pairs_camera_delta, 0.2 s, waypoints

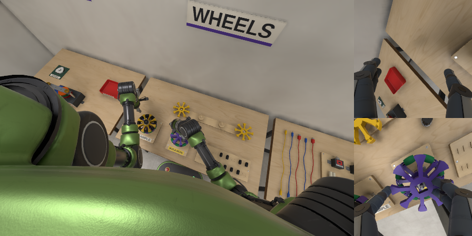R 9 94 872, 0 40 92, 72 64 -28, 80, tips 0 -52 145, 12 45 146, -12 45 147. L -264 -118 945, -8 -17 98, 12 98 18, 126, tips 0 75 145, 12 -74 147, -12 -74 147. Base. Camera 963, 0 -40 -91

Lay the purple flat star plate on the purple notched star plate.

R: position x=+1 y=+2 z=+4 rotation rx=+0.0 ry=+0.3 rz=+0.6 grip=-15 thumb thumb_x=+0 thumb_y=+15 thumb_z=+0 index index_x=+0 index_y=-12 index_z=-1 middle middle_x=+0 middle_y=-11 middle_z=-1 | L: position x=+0 y=+0 z=+0 | base forward=+0 left=+0 turn_left=+0.0
